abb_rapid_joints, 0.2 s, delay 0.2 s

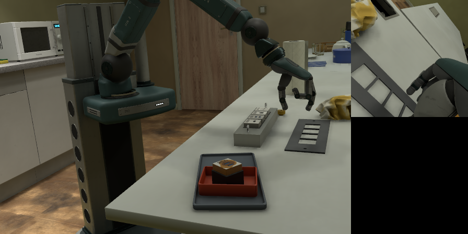R joints -24 30 97 15 -7, 622 260 83, 4 -7 -100, 87 50 0, 29, tips 15 16 124, 15 77 125, 6 43 74. Torso joints 470. Base. Camera 1216 -565 318, -80 55 -24, 58 81 -8
MoveAbsJ [-23.9,30.0,97.5,15.5,-7.3], vmax, fine, tool0;
g_MoveTo 29.1;
Set_thumb [14.7,16.2,124.2];
Set_index [14.9,77.2,125.3];
Set_middle [6.3,43.2,74.4];
Set_torso [469.6];
Set_base [0.0,0.0,0.0];

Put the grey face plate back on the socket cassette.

MoveAbsJ [-23.2,31.4,96.8,14.5,-7.7], vmax, fine, tool0;
g_MoveTo 29.7;
Set_thumb [14.7,14.7,124.7];
Set_index [14.9,79.1,125.8];
Set_middle [6.3,43.3,74.5];
